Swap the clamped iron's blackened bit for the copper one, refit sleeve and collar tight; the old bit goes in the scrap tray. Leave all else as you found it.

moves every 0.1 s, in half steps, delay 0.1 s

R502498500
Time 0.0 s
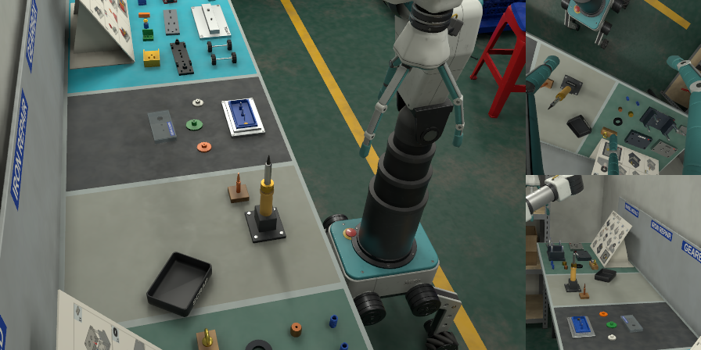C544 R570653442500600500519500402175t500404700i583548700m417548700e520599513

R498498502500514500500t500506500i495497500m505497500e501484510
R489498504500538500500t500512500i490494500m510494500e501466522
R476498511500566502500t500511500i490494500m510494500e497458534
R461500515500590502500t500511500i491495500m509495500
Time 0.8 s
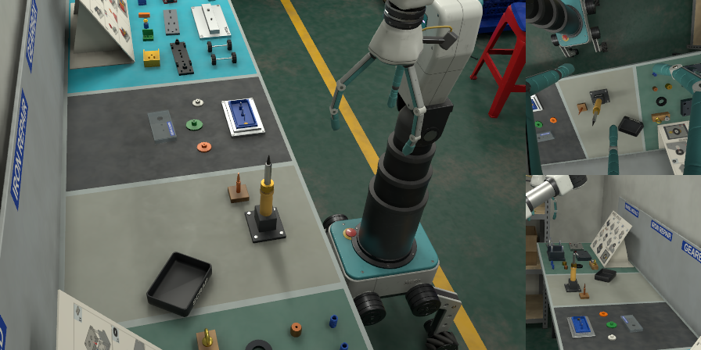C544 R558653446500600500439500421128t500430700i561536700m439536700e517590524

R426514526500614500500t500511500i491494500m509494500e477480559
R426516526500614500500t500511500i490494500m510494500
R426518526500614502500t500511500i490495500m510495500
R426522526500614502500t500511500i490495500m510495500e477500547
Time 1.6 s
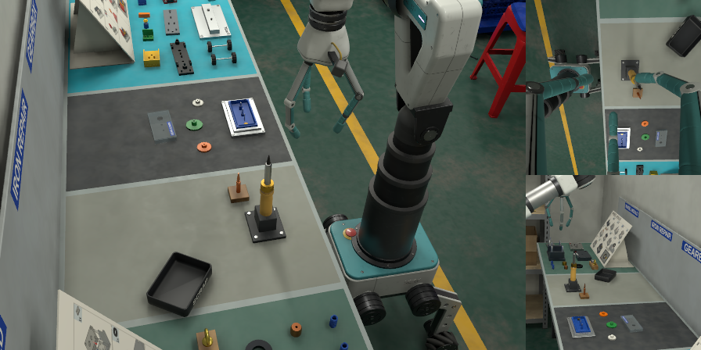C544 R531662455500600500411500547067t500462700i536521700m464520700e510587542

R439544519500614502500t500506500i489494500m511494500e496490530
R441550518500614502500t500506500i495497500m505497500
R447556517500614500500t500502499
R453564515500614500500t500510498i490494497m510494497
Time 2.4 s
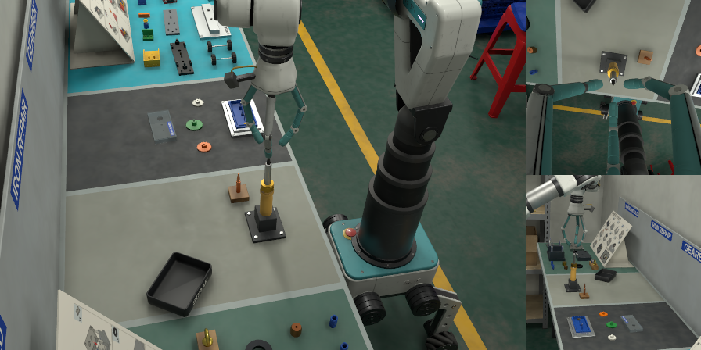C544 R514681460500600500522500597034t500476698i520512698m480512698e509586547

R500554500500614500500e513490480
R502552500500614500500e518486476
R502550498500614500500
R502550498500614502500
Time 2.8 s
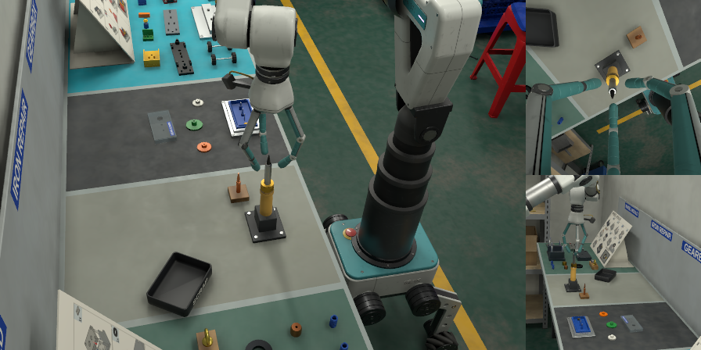C544 R514693460500600500585500553043t500472700i524514699m476514700e512583542

R502550498500614502500
R502550498500614502500e512500473
R502550498500614500500e497518479
R502548498500614500500e484532488
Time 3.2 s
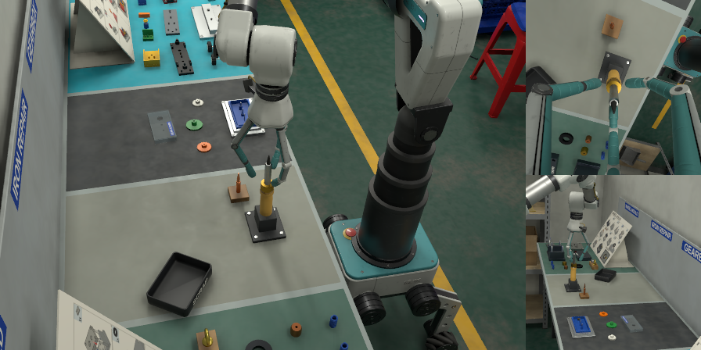C544 R514702460500600500599500486043t500472700i524514699m476514700e515583537

R502544500500604500500e479536493
R502534498500588502500e476536499
R502522498500562502500e482528501
R502510498500534500500
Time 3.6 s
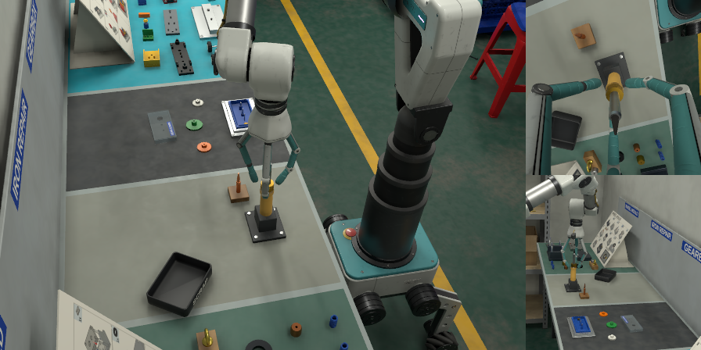C544 R514709460500600500577500436043t500472700i524514699m476514700e511588536

hold
hold
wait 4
R504498499
hold
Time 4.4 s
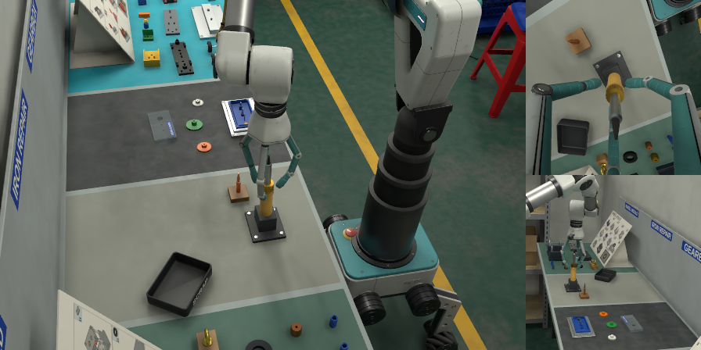C544 R514709460500600500573500432043t500472700i524514699m476514700e511589536

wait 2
R505496497
R505492495t500503500i498499500m503498500
Rt500509500i493496500m507495500
Rt500504500i499499500m501499500
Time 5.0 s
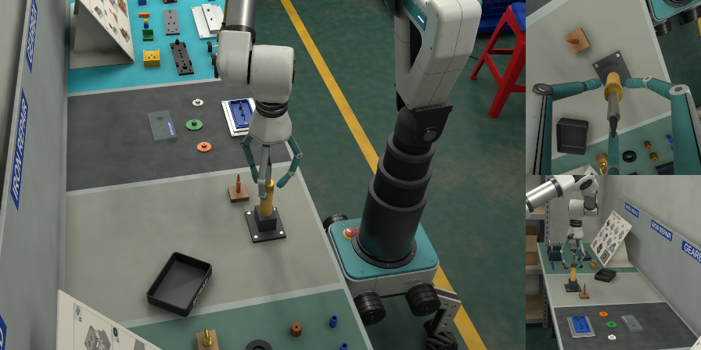C544 R514708460500600500573500432039t500474700i523513699m478513700e511589536

Rt500507498i491495498m509495497
Rt500503500i498499500m503499500
Rt500504501i497498501m503498501
Rt500503499i495497499m505497499
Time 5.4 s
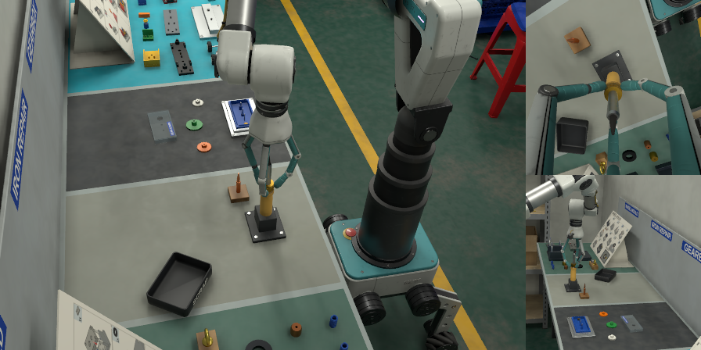C544 R514708460500600500573500432026t500481700i517510700m483509700e511589536

Rt500512495i483490493m517490493
Rt500521491i473484487m527484487
Rt500522491i472484487m529484486
R504498499500498500500t500521492
R505498497500492500500
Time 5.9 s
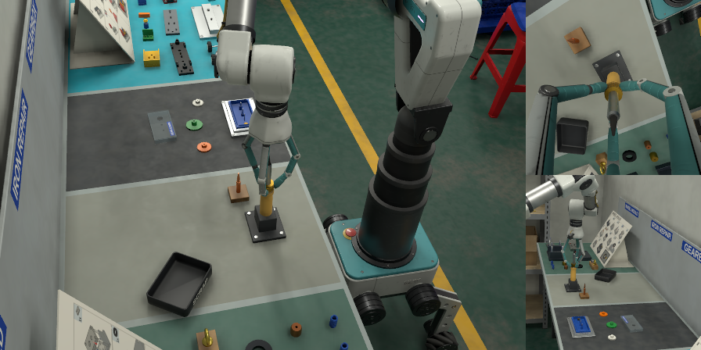C544 R514708460500600500573500432021t500483698i515508698m485508698e511589536

R505496497500482500500
R504496499500472500500i473485488
R504496499500464500500
R504498499500456500500
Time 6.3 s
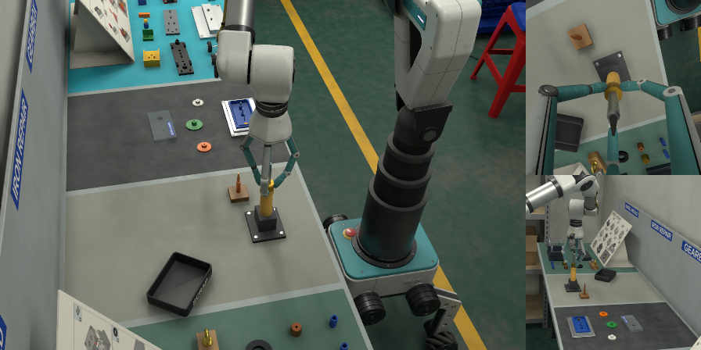C544 R514708460500600500581500441021t500483698i515509698m485508698e510590537

R505498497500448502500
R505496497500432500500
R502496498500414500500
R502496498500390500500
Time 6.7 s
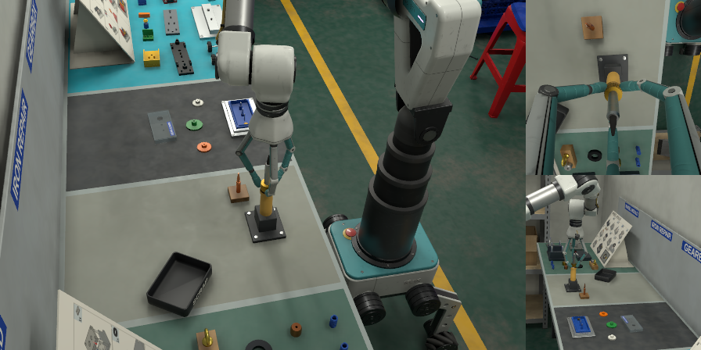C544 R514708460500600500596500472021t500483698i515509698m485508698e508592538

R504496499500370500500
R505496497500360500500t500520493m530486487e476540515
R505496497500356500500
R505496497500354500500
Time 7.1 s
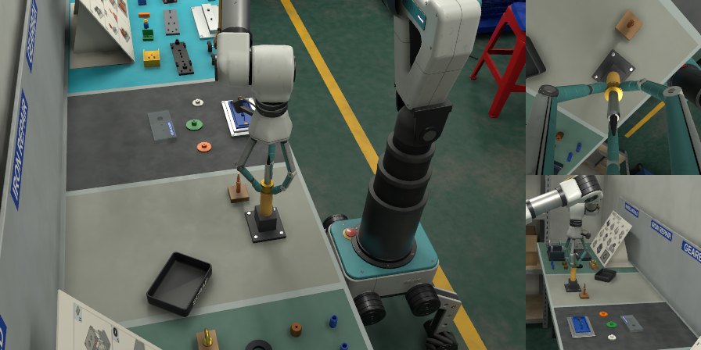C544 R514708460500600500582500557021t500483698i515509698m485508698e503601541

R504496499500354500500
R502496498500354500500e484534510
R502496498500354500500
R502496498500354500500
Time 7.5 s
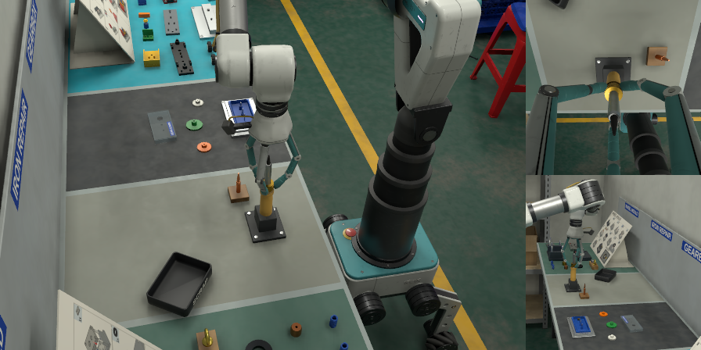C544 R514708460500600500519500598021t500483698i516508698m486509698e500606543

R502496498500354500500
R502496498500354500500
R502496498500354500500i472485488m529484486e491526505
R502496498500354500500
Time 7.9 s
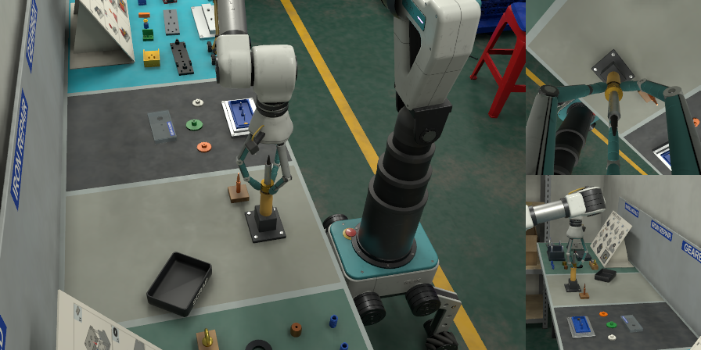C544 R514708460500600500428500569021t500483698i515509698m485508698e498613544

R503496496500354500500
R502496498500354500500
R502496498500354500500m531485485
R502496498500354500500e493524505
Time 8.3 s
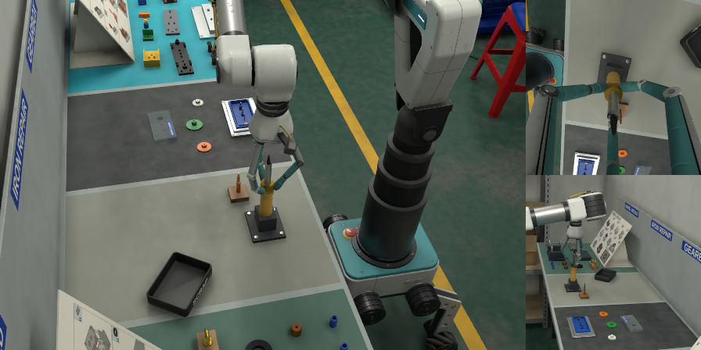C544 R514708460500600500401500487021t500483698i514509698m484508698e497617545

R503496496502358500500
R503496496502376500500
R503496496500402500500t500515495i480488492m524490490
R503496496500444498500t500505499i493496498m508496498
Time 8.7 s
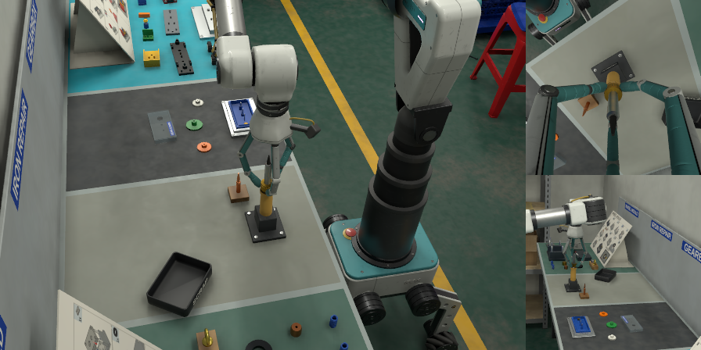C544 R514708460499600500438500422022t500483698i515509698m484508698e496620546

R502496498500484500500t500499500i500501500m499500500
R504496499500532500500i501501500m499501500e502490498
R504498499500570500500t500499500i502501500m499501500
R502498498500606500500t500499500i502501500m499501500
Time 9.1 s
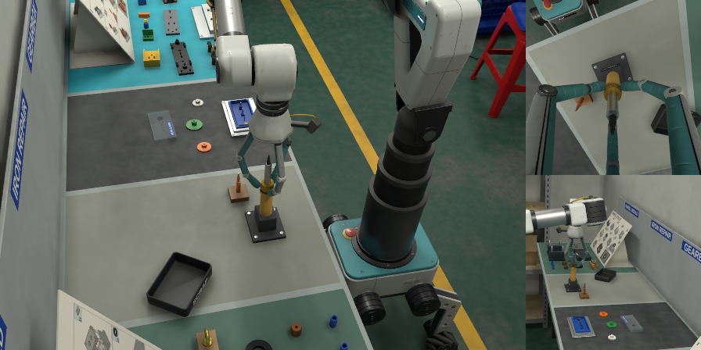C544 R514708460500600500431500427027t500480698i516510699m482509699e496619546

R502500498500628500500t500498500i502502500m498501500
R502498498500640500500m498501499
R502498498500644500500i503501500m498501500e506474499
R502498500500646500500t500498500m498502500
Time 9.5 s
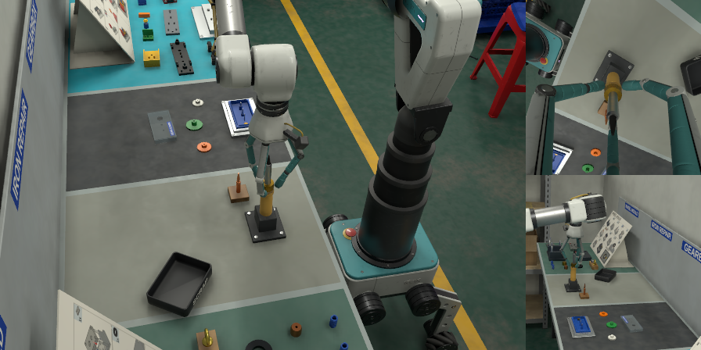C544 R514708460500600500401500489031t500478698i518512699m480510699e496618545

R502498500500646500500t500497501i503501501
R504500499500646500500
R502498498500646502500
R502500498500646500500m500501501
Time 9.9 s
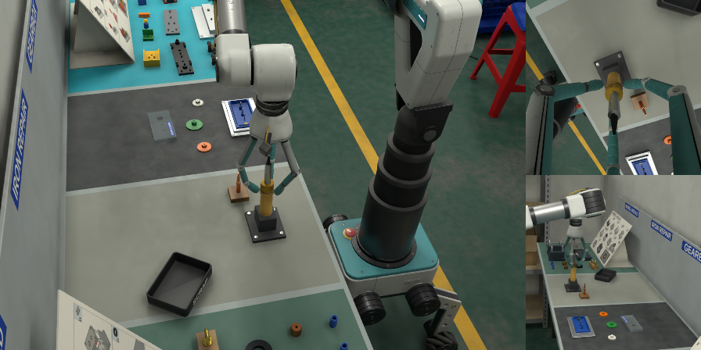C544 R514708460500600500429500570037t500475699i522513700m478512699e498613545

R502498500500646500500
R502498500500646500500t500499500e513466492
R502498498500646500500
R502498498500646502500
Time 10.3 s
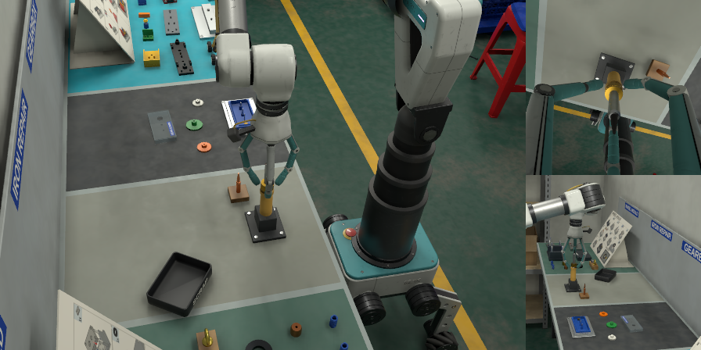C544 R514708460500600500510500600038t500475699i522513700m478513700e499608544

R502500498500646500500
R502500498500644500500e518466486
R502498498500646500500
R502498498500646500500
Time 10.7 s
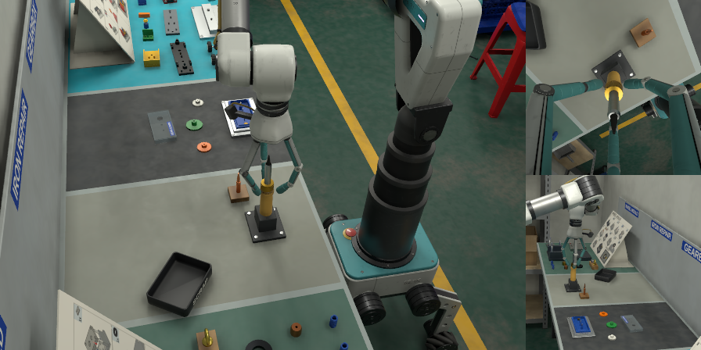C544 R514708460500600500583500556038t500474699i522513700m478513700e502602542

R502498498500646500500
R502498498500646500500e527460484
R502498498500646500500
R502498500500646500500
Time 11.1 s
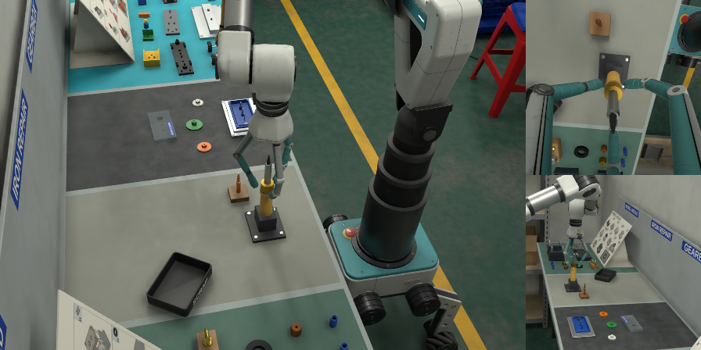C544 R514708460500600500592500460038t500474699i522513700m478513700e508592538

R502498500500640500500t500502501i497498500m503498500
R500498500500612500500t500508501i495497500m505497500
R502498498500578500500t500505500i495497500m505497500
R502498498500542500500t500506500i495497500m505497500
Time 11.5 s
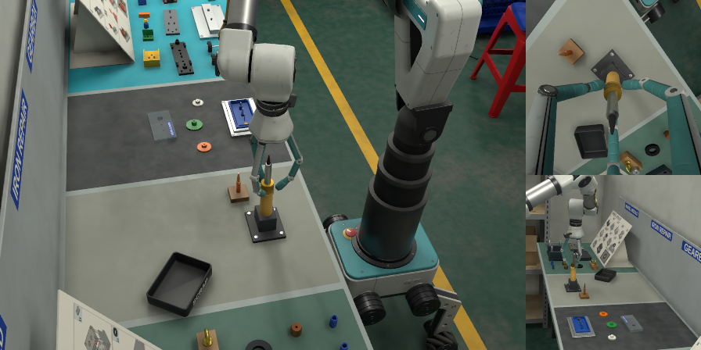C544 R514708460500600500543500410027t500480700i517510700m483510700e513586535

R502500498500518500500t500505498i495497498m505497498
R502500498t500514495i485491494m515491494
Rt500522491i475485488m525485488
Rt500524491i472484487m527483487
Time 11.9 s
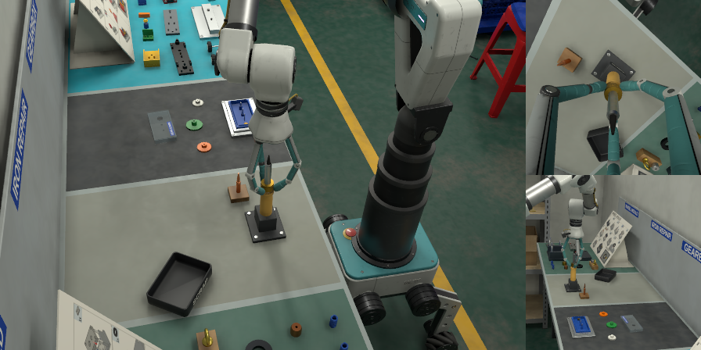C544 R514708460500600500535500406022t500482699i515509699m485509699e514586535

R502498498500496500500t500524491i471483487m528482487
R504496499500472500500i471483486
R504496499500442500500m528483487
R505496497500406500500
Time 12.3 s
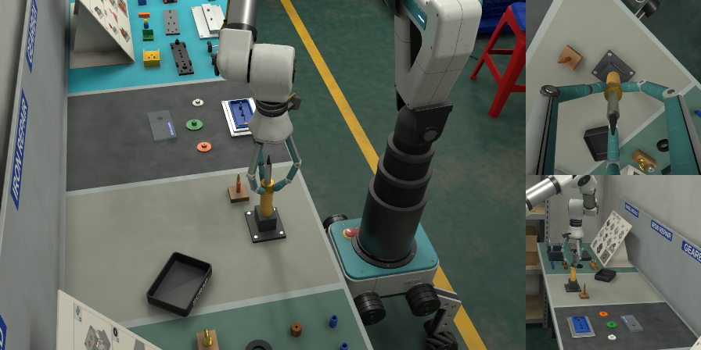C544 R514708460500600500549500413021t500483699i513510698m485508699e513587535

R503496496500380500500i474481487m530485486
R503496496500362500500e469540518
R502496498500356500500
R502496498500356500500
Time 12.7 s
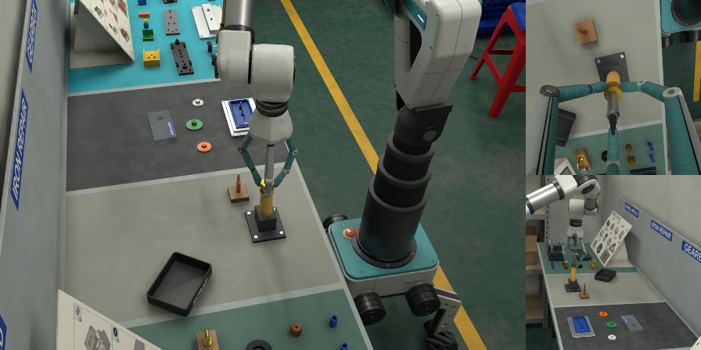C544 R514708460500600500596500472021t500483699i514510699m485508699e507593539

R502496498500356500500i473480487m529486487
R503496496500356500500
R505496497500356500500
R505496497500356500500
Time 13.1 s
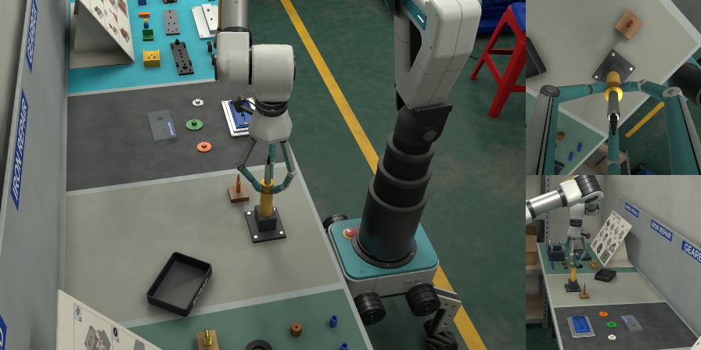C544 R514708460500600500583500556021t500483699i515510699m486509699e503601542

R504496499500356500500e484532510
R502496498500356500500
R502496498500356500500
R502496498500354500500
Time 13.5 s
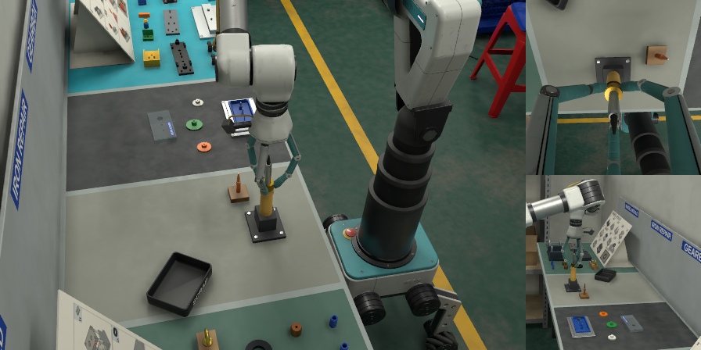C544 R514708460500600500510500599021t500483698i515510699m486510699e500607543

R502496498500354500500
R502496498500356500500i472479486m529483487e489530504
R503496496500356500500
R503496496500356500500
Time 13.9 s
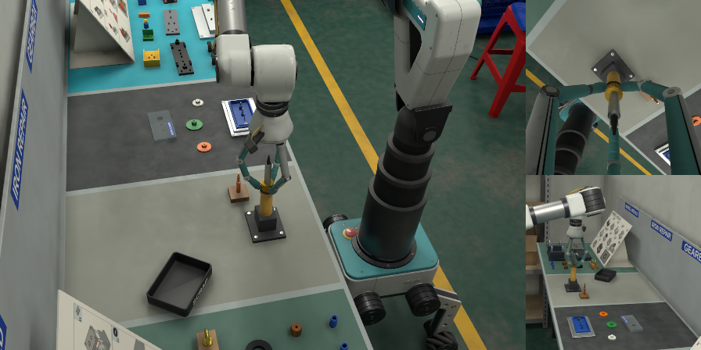C544 R514708460500600500430500571021t500483698i515509699m486509699e498613544

R503496496500356500500e493522507
R505496497500356500500
R505496497500356500500
R503496496500356498500
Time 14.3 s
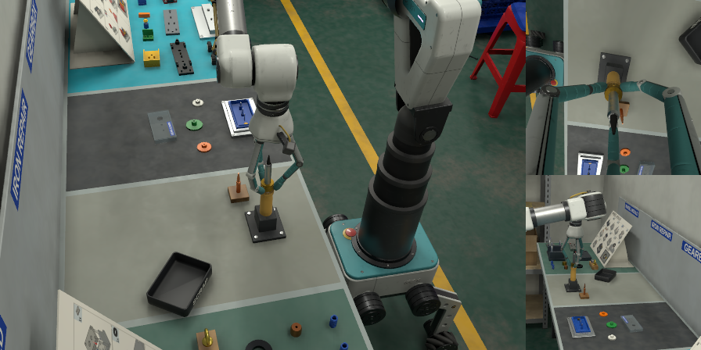C544 R514708460499600500400499491021t500483698i514510699m485509699e497617545

R503494496500358498500
R505496497500376500500
R505496497500402500500t500518494i479484490m523489490e498510502
R505496497500444500500t500506498i493495497m508496497
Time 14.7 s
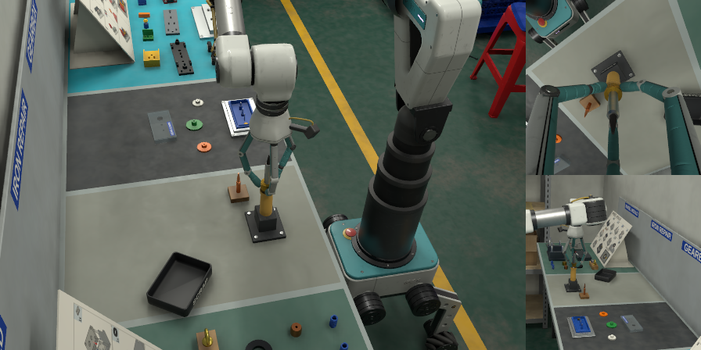C544 R514708460500600500434500425021t500483699i514509699m485509699e496621546

R505496497500484500500t500499500i501500500m499500500
R504496499500532500500t500499500i501501500m499501500
R504496499500570500500t500499500i502501500m499501500
R502498498500604500500t500499500i502501500m499501500
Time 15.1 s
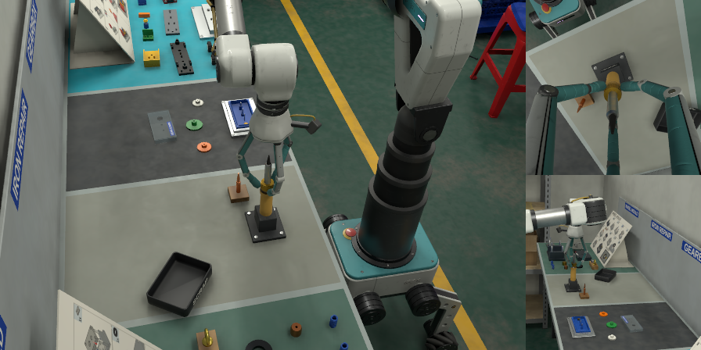C544 R514707460500600500428500430027t500480699i516511699m482511699e496620546

R502498498500628500500t500496500i505502500m496502500e505482495
R502500500500640500500t500495500i505502500m496502500
R502498498500644500500
R502500500500646500500
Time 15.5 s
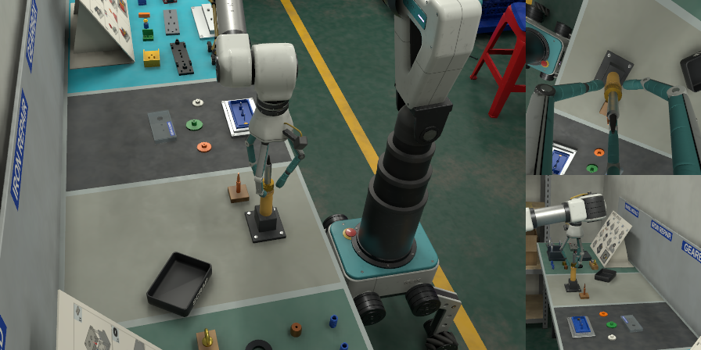C544 R514707460500600500400500493036t500476699i521513699m479513699e497617545

R502498498500646500500i501500500e507476495
R502498498500646500500
R502498498500646500500
R502498500500646500500
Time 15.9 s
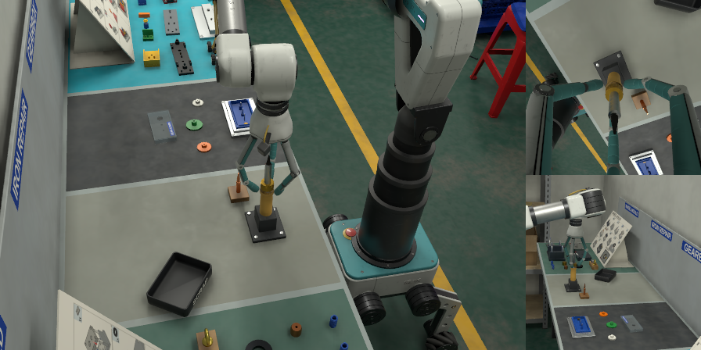C544 R514707460500600500440500580038t500475699i522513699m478513700e498612544

R502500500500646502500e511470494
R502498498500646502500
R502498498500646502500
R502498498500646500500e516466490
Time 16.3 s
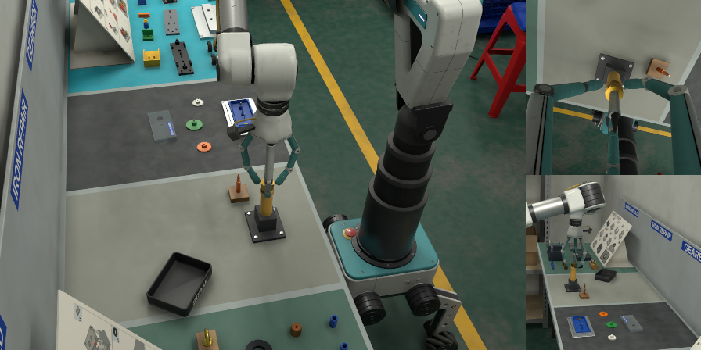C544 R514707460500600500525500597038t500475699i522513699m478513700e500606543

R502500500500644500500
R502498498500646500500
R502498498500646500500
R502498498500646500500
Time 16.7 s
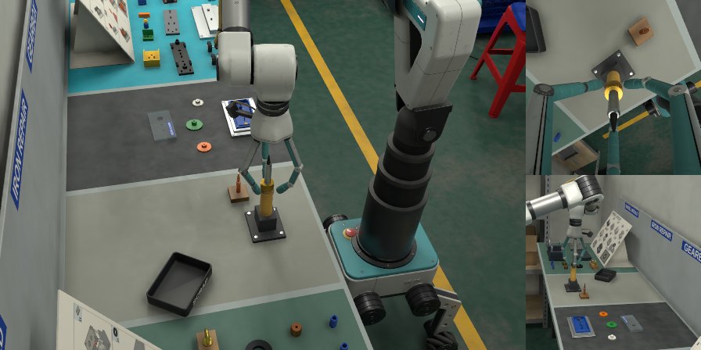C544 R514708460500600500585500552038t500475699i522513699m478513700e503601542

R502500498500646500500e525460483
R502498498500646500500
R502498498500646500500
R502498498500644500500
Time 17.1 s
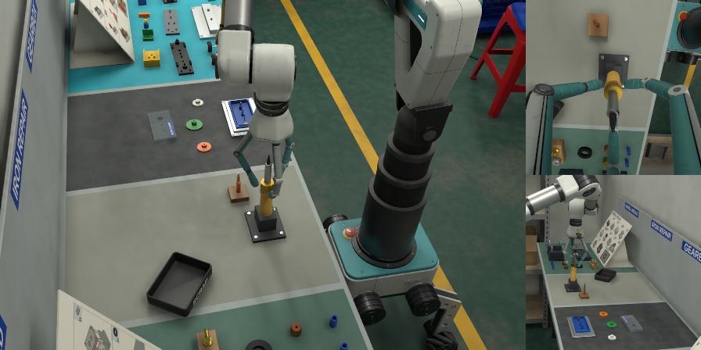C544 R515708460500600500590500456038t500475699i522513699m478513700e508592538

R500500500500640500500t500501500i498499500m502498500
R502498500500612502500t500507500i496498500m504497500
R502498500500580502500t500509500m504498500
R502498498500542500500t500503500i496498500m504498500
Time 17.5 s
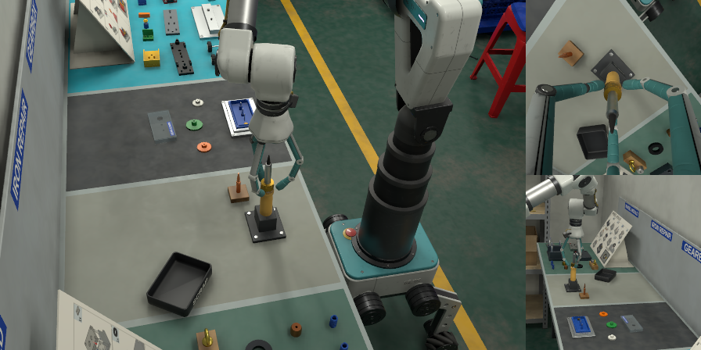C544 R514708460499600500539500408029t500480699i518511699m481510699e514586535

Rt500498500i497498500m504498500
R502498498500504500500t500497500i497498500m504498500
R502498498t500506499i495497498m506496498
Rt500515496i485491494m516491493
